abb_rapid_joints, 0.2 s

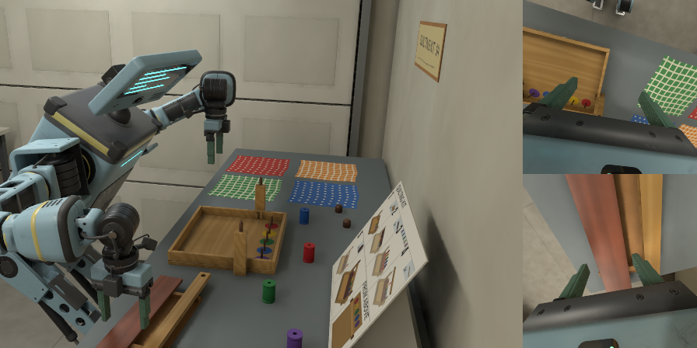R joints 131 96 -91 106 91 -95 -73, 382 -565 53, 0 0 -100, 99 -13 0, 77. L joints 150 29 -86 108 -63 98 -98, 423 90 215, 0 0 -100, 0 100 0, 110. Torso joints 298. Base. Camera 756 -1381 662, -12 94 -32, 99 13 3
T_ROB_R: MoveAbsJ [130.8,96.2,-91.2,105.6,90.8,-95.4,-73.2], vmax, fine, tool0;
T_ROB_R: g_MoveTo 77.0;
T_ROB_L: MoveAbsJ [149.7,28.8,-85.8,108.5,-63.1,98.1,-97.5], vmax, fine, tool0;
T_ROB_L: g_MoveTo 110.0;
Set_torso [297.8];
Set_base [0.0,0.0,0.0];

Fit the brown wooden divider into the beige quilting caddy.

T_ROB_R: MoveAbsJ [128.8,96.5,-92.6,105.9,90.1,-92.0,-73.2], vmax, fine, tool0;
